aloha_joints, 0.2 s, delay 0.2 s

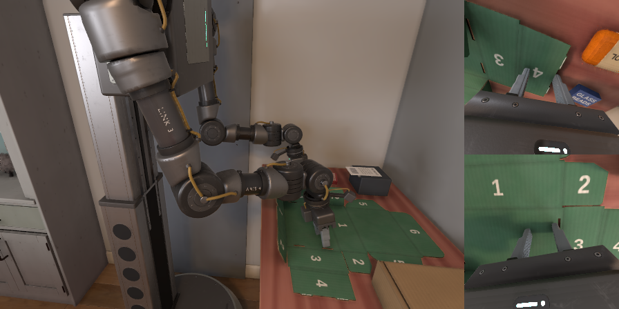R joints 12 -3 -31 79 6 -76 13, 490 -64 17, 25 5 -97, 20 -98 0, 42. L joints 2 -7 13 93 -7 -81 -4, 462 257 21, 24 -10 -97, -4 99 -11, 47. Torso joints 926. Base. Camera 304 -663 513, -12 92 -38, 99 13 0
[0.029, -0.126, 0.222, 1.617, -0.121, -1.410, -0.064, 0.43, 0.201, -0.052, -0.536, 1.371, 0.104, -1.332, 0.235, 0.38, 0.926, 0.000, 0.000, 0.000]

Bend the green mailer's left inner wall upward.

[-0.029, -0.069, 0.015, 1.777, 0.009, -1.417, 0.058, 0.42, 0.206, -0.062, -0.523, 1.307, 0.092, -1.286, 0.230, 0.38, 0.925, 0.000, 0.000, 0.000]
